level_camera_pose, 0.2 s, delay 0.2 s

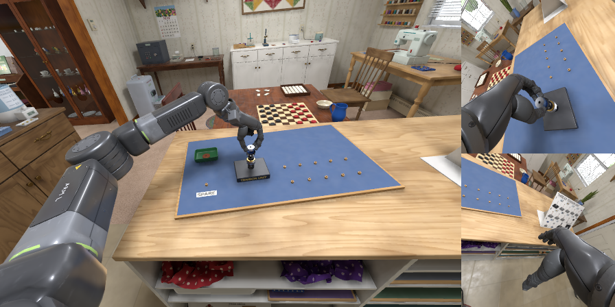R 410 192 65, 0 100 0, 52 0 86, 96, tips 15 -12 123, 21 106 124, 4 106 125, -13 107 122, -28 104 102. L 38 362 517, -1 100 0, -93 -1 -37, 18, tips 15 -31 124, 24 -64 125, 6 -63 125, -10 -41 57, -21 -40 52. Base. Head 31 29. Camera 491, -5 60 80, 100 8 0
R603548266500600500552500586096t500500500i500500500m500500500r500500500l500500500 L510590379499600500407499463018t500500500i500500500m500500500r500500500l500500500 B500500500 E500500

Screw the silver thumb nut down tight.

L510590379500600500404500528003t499496499i499503499m500502499r499499500l500499499
